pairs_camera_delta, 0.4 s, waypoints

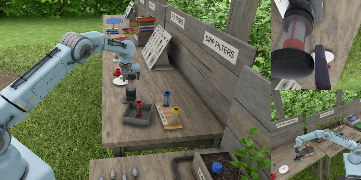R -58 -61 1181, -5 75 65, -97 12 -21, 69. Camera 669, 1 -87 -49

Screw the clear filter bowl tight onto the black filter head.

position x=+11 y=+10 z=-16 rotation rx=-0.2 ry=-35.1 rz=-19.8
